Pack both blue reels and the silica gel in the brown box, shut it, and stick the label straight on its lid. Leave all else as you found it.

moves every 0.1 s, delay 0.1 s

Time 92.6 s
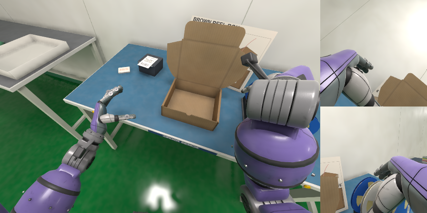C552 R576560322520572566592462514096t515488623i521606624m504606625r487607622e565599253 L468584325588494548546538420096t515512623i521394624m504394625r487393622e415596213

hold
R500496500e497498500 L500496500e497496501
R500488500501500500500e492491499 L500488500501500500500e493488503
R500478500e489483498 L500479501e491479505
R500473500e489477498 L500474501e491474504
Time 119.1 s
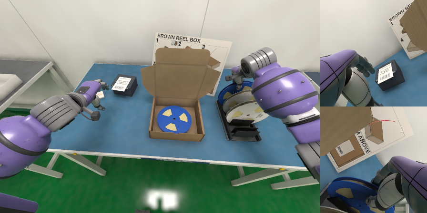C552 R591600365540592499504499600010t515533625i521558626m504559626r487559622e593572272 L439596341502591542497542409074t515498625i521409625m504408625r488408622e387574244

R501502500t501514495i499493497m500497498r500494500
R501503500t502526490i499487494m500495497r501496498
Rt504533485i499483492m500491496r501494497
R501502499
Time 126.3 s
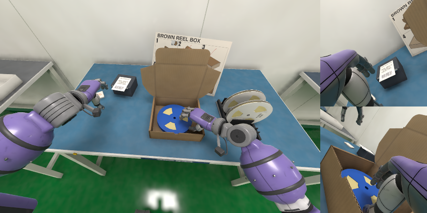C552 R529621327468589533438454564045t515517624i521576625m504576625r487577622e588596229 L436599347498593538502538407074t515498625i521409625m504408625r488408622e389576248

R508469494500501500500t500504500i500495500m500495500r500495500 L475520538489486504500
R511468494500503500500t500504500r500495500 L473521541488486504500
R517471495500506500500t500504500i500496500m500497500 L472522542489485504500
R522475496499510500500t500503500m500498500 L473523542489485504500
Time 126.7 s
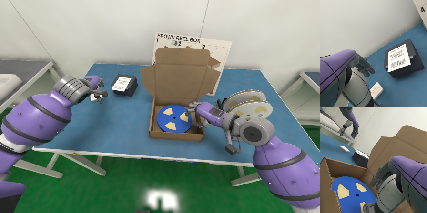C552 R533609324469589534440454565037t515520624i521572625m504572625r487572621e592593228 L426607360488597522518524405074t515498625i521409625m504408625r488408622e396579260

R528479498499514500500t500504500i500498500r500499500 L473523542489485505500
R532483500499516500500t500500501i500500501 L473521540489485505500
R536485501500518500500t500503500i500498500m500499500 L474520538490486504500
R536485501500518500500t499500500i500501500m500500501 L478517533492488504500
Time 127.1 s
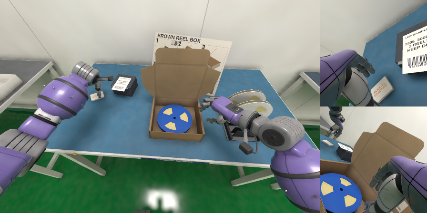C552 R548600324478589539457455579032t515523625i521570626m504570625r487571621e594591221 L412618379479598500540508409074t515498625i521409625m504408625r488408622e412578283

R536486500499518499500t500501500m500501500 L485512523494492503500
R536485501499519499500t500499500i500501500m500501500 L491507514497495502500
R535485501500519500500 L495504506
R536485501500519500500e491507500
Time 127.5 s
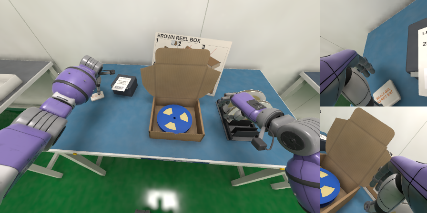C552 R564593325489590543480456588032t515523624i521570625m504571625r487571621e592592218 L408621385477597492547504412074t515498625i521409625m504408625r488408622e420573293

R535485501499519499500e492506504 L499500500
R535485502499519499500e494504508
R536485502499519499500e497503510
R535486501499518499500e498503512
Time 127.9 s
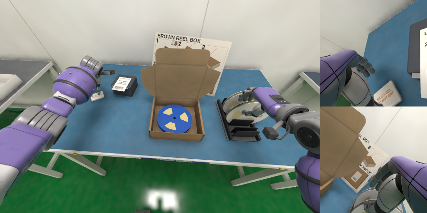C552 R579587325502590543505457590033t515523624i521570625m504571625r487571621e590594221 L408622385477597492547504412074t515498625i521409625m504408625r488408622e420574292

R533486501500517500500m500499500e500501513
R530487502500515500500e501500514
R523491502499512499500e501499512
R513494501499508499500
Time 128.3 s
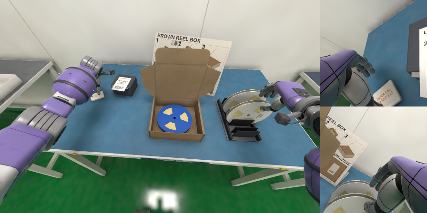C552 R592582326511591541524458587032t515523624i521570625m504570625r487571621e590594226 L407621385477597492547504412074t515498625i521409625m504408625r488408622e420574292

R506497500
R502500500500501500500
hold
hold
L499504500
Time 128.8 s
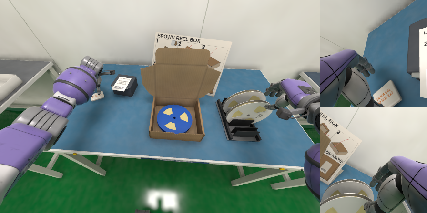C552 R594581326513591540527458587032t515523624i521570625m504570625r487571621e590594227 L408621385477597492547504412074t515498625i521409625m504408625r488408622e420574292

L497509499
L496516498499500500500
L495521498
L495524498
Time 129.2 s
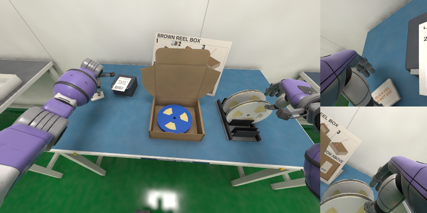C552 R594581326513591540527458587032t515523624i521570625m504570625r487571621e590594227 L406626385477597491547503412074t515498625i521409625m504408625r488408622e421574292

L495523497
L496518498
L497513499
L498507500
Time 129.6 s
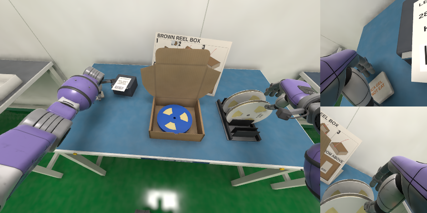C552 R594582326513591540527458587032t515523624i521570625m504570625r487571621e590594227 L404635384477597491547503412074t515498625i521409625m504408625r488408622e423576292

hold
hold
Lt500498500i500504500m500503500r500503500
L499502499t500492500i500509500m500508500r500508500
Lt500488500i500513500m500512500r500512500
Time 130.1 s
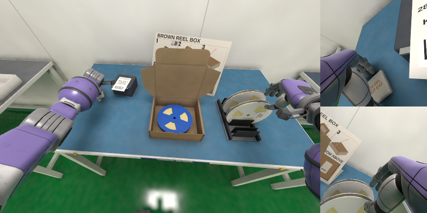C552 R594582326513591540527458587032t515523624i521570625m504570625r487571621e590594227 L404636384477597491547503412072t515498624i521411625m504410625r488410622e423576292

L499503500t500488500i500513500m500512500r500512500
Lt501489500i500510500m500512500r500511500
L500503500t501489500i500505500m500505500r500505500
L501503500t502499500i500501500m500500499r500505500
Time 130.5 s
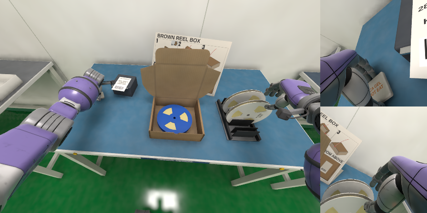C552 R594582326513591540527458587032t515523624i521570625m504570625r487571621e590594227 L404636384477597491547503412052t514490624i521423625m504423626r488424622e423575293

L502503500t502494500i500502500m500500499
Lt502490499i500505499m500503499
L502503501t503488499i500506499
L502503501t503487499i500508499m500505499r500502500
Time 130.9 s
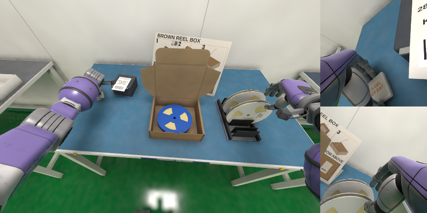C552 R594582326513591540527458587032t515523624i521570625m504570625r487571621e590594227 L404636384477597491547504412051t513489624i521423625m504422625r488427622e424575293

hold
L503502501
hold
L502498501
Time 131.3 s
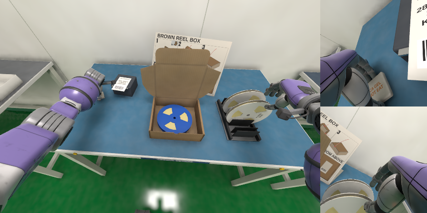C552 R594582326513591540527458587032t515523624i521570625m504570625r487571621e590594227 L405636385477597491547504412051t513489624i520424625m504423625r487428622e424575293

L502492500
L501480500
L500471500t500487499r500502499
L499465501
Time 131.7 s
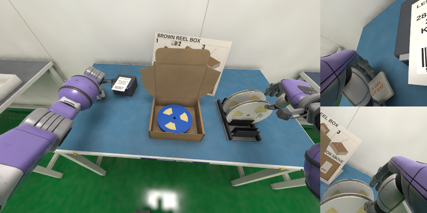C552 R594581326513591540527458587032t515523624i521570625m504570625r487571621e590594227 L405632384477597491547503412051t515489624i521424625m504423625r488428622e423575292

L500465501e487492500
L500473500e489492501
L500483500e495495500
L500490500t499487499
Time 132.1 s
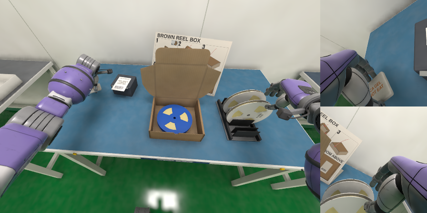C552 R594581326513591540527458587032t515523624i521570625m504570625r487571621e590594227 L405618384477597492547504412051t515489624i521424625m504423625r488430621e417572292

hold
hold
hold
B499499500
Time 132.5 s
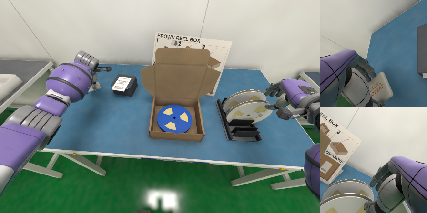C552 R594581326513591540527458587032t515523624i521570625m504570625r487571621e590594227 L405616384477597491547504412051t513489624i521424625m504423625r488430621e417572292

B496495502
B491487506
B485479509
B482474510
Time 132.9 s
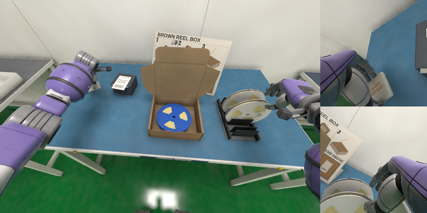C552 R594581326513591540527458587032t515523624i521570625m504570625r487571621e591594226 L405617384477597491547503412051t513489624i521424625m504423625r488430621e418572292

B483475510
B487481508
B493490504
R497500502 L497503502500500500500
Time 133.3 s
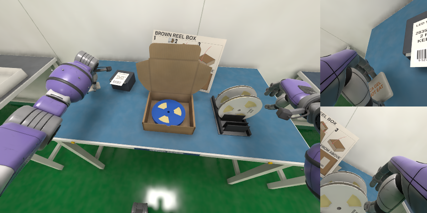C552 R594581326512591540527458587032t515523624i521570625m504570625r487571621e590594227 L405616384477597492547504412051t513489624i521424625m504423625r488430621e417572292

hold
hold
hold
L501499500
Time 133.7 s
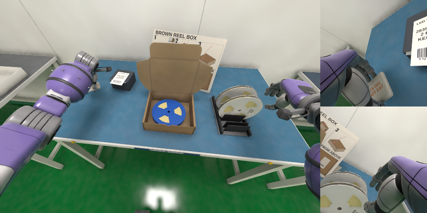C552 R594581326513591540527458587032t515523624i521570625m504570625r487571621e590594227 L405616384477597492547504412051t513489624i521424625m504423625r488430621e417572292

hold
hold
L506500497500502500500
L514499493500505500500
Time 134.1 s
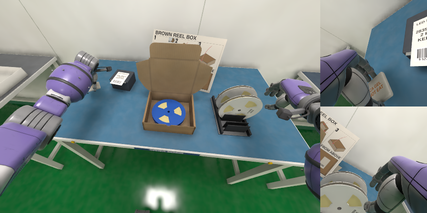C552 R594581326513591540527458587032t515523624i521570625m504570625r487571621e590594227 L405616384477597492547504412051t513489624i521424625m504423625r488430621e417572292

L526497487500509500500
L537497481500512500500
L544496478500514500500
L548495478500515499500
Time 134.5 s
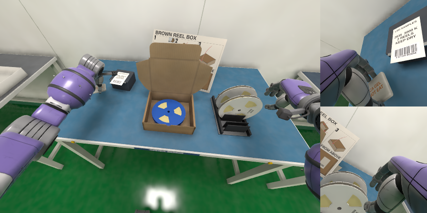C552 R594581326513591540527458587032t515523624i521570625m504570625r487571621e590594227 L420615377475597497532505405051t513489624i521424625m504423625r488430621e415578285

L550494478499516499500
L550494479499516499500
L550494480499516500500e502505496
L550494481499516500500
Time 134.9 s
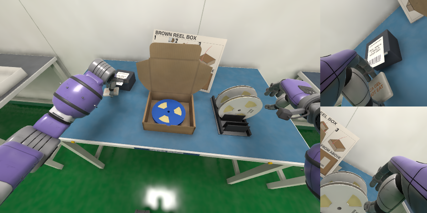C552 R594581326513591540527458587032t515523624i521570625m504570625r487571621e590594227 L441612369476597502509504400051t513489624i521424625m504423625r488430621e415582282

L550494482500516499500
L551495483500516499500
L551496483499515500500
L551496484499515500500
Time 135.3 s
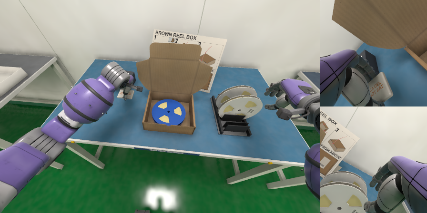C552 R594581326513591540527458587032t515523624i521570625m504570625r487571621e590594227 L462610362477597507486504401051t513489624i521424625m504423625r488430621e420584282

L552498484500516499500
L552499485500516499500
L551501485500515500500e520502507
L551502486500515500500
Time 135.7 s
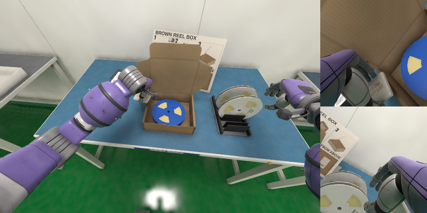C552 R594581326513591540527458587032t515523624i521570625m504570625r487571621e590594227 L482610356479597512467504406051t513489624i521424625m504423625r488430621e426586284

L547504487500514500500
L546505488500513500500
L539505490500511500500
L533506491500509500500
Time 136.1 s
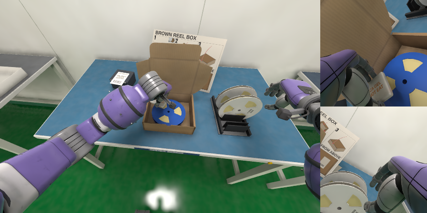C552 R594581326513591540527458587032t515523624i521570625m504570625r487571621e590594227 L502612351481597516449504414051t513489624i521424625m504423625r488430621e435587286

L524505493500507500500
L515503496500504499500
L507501499500502499500
hold
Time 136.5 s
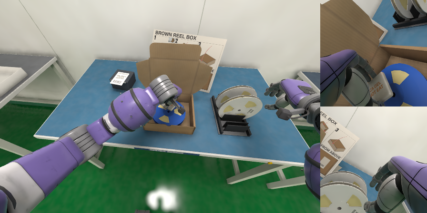C552 R594581326513591540527458587032t515523624i521570625m504570625r487571621e590594227 L511613349483597517442504419051t513489624i521424625m504423625r488430621e441588287

L500500500
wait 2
L500504500
L500509500
L499517500
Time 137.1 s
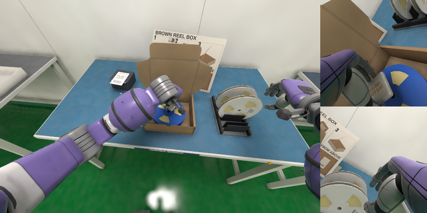C552 R594581326513591540527458587032t515523624i521570625m504570625r487571621e590594227 L511615349483597517442504419051t513489624i521424625m504423625r488430621e441588286

L499523500
L500526500
L500526500
L500520500e498503497
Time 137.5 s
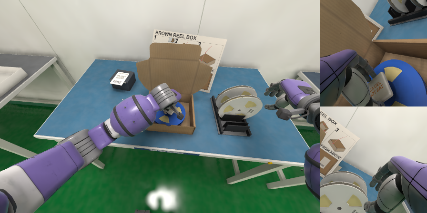C552 R594581326513591540527458587032t515523624i521570625m504570625r487571621e590594227 L511624349483597517442504419051t513489624i521424625m504423625r488430621e441591283

L500512500t501490499i500506499m501503500
L500505500t500497500i500502500m500501500
L500502500t500501500i500499500m500499500r500499500
Lt500501500i500499500r500498500
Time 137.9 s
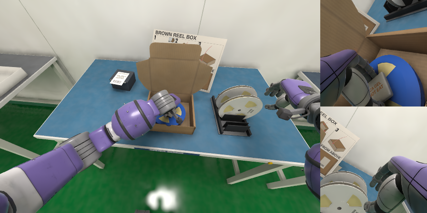C552 R594581326513591540527458587032t515523624i521570625m504570625r487571621e590594227 L511628349483597517442504419051t513489624i521424625m504423625r488430621e441591283

Lt500502500i500498500m500498500r500497500
Lt501503500i500498500m500498500r500497500
Lt501506500i500493500m500494500r500493500
Lt502505500r500488500
Lt503504500m500496500r500489501
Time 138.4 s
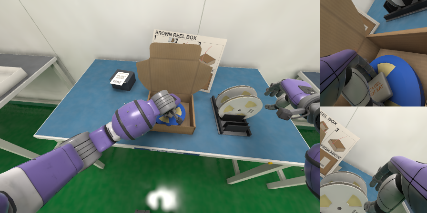C552 R594581326513591540527458587032t515523624i521570625m504570625r487571621e590594227 L511629349483597517442504419060t513493624i521418626m504417625r487424621e441591283

hold
Lt503502500
Lt503501501r500499500
Lt503501501
Lt503500501
Lt503500500
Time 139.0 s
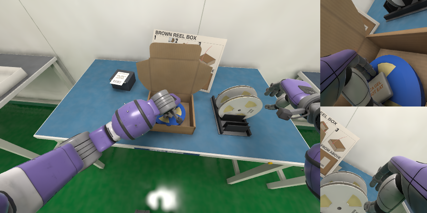C552 R594581326513591540527458587032t515523624i521570625m504570625r487571621e590594227 L511628349483597517442504419065t514495625i521415625m504415625r487414622e441591283

R499499501 L500501499
R494497504 L500496499t504500500
R486493508500499500500 L501488499
R474487515501498500500 L501475500t500499500
R464482521501497500500 L501466499500500499500t498498500i500502500m500503500r500503500
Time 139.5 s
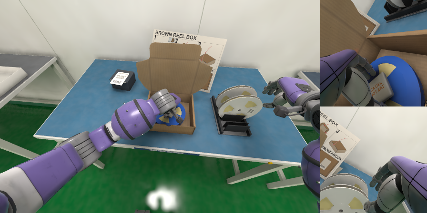C552 R590579328512591540526458587032t515523624i521570625m504570625r487571621e590594233 L511625349483597517442504419064t518495625i521415625m504415625r487414622e441590284

R459478524501496500500 L497465502499498496500t497492500i500508500m500508500r500508500
R456475525501496500500 L493469505498497493500t498489500i500512500m500512500r500512500
R455474525501496500500 L486476510497495489500t499489500i500512500m500511500r500512500
R455473525501496500500 L481482513497493486500t500490500i500505500m500505500r500505500
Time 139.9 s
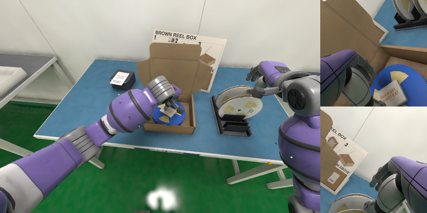C552 R572570338510590543522456587032t515523624i521570625m504570625r487571621e584592254 L509611350489598515444507417046t515486625i521425626m504425625r487424622e438588286

R456474525501496500500 L476487513496492484500t500499500i500502500r500503500
R456475524501496500500 L474489511496493483500t500495499i500505499m500503499
R455476525502496500500 L471489509496492483500t500497500i500502500m500502500
R456478526502496500500 L470490508497492483500t500496499i500502500m500501500
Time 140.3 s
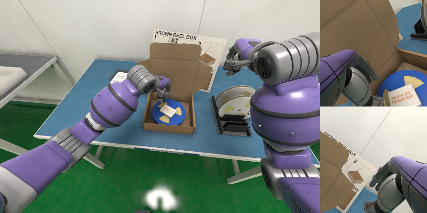C552 R553559349508589544517455588032t515523624i521570625m504570625r487571621e573585273 L500606355512599510456514411034t515479624i521431625m504429625r487429622e429589282

R456480527501496500500 L470490506497492483500t501493499i500503500m500502500e475501485
R456483527501496500500e484475529 L470490504497492483500t500499500i500499500m501500500
R460488526501497500500e496472524 L470490503496492483500m500499500
R467492523501497500500e501473519 L470491503496492483500m500499500
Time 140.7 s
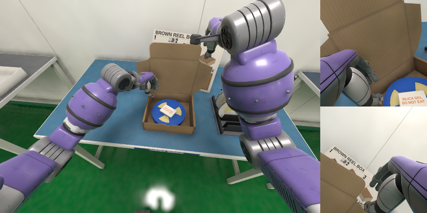C552 R536552359506589545512454588032t515523624i521570625m504570625r487571621e566578283 L489601357532594508470519407028t516474624i521432625m504431625r487429622e422589277

R476496517e501481513 L470491503496492483500
R485498510501498500500e501489507 L471491503496492483500
R493500504e501496503 L472491503496491483500
L474490505497491483500
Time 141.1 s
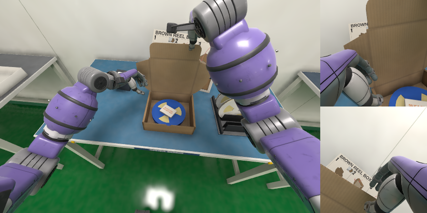C552 R525549366505588546509453588032t515523624i521570625m504570625r487571621e566569290 L478597358554584508485519403032t515476624i521430625m504430625r487429622e414590270

R501501500 L476491506497492483500
L479491507496492483500
L482492509496492483500
L485492512496492483500
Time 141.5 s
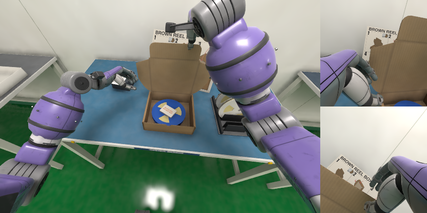C552 R525549366505588547509453588032t515523624i521570625m504570625r487571621e566569290 L467591361574566513504515401032t515476624i521430625m504430625r487429622e411591264

L490491515497493483500
L494491518496493483500
L498491520496493484500
L500492521497493485500
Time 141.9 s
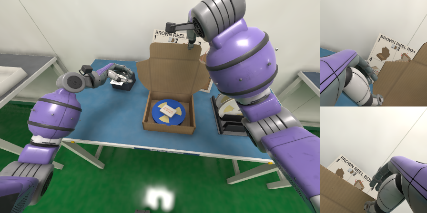C552 R525549366505588547509453588032t515523624i521570625m504570625r487571621e566569290 L464587368586547518517506402032t515476624i521430625m504430625r487429622e416593266

L501494517498494489500
L502497511498496492500
L501498506
hold
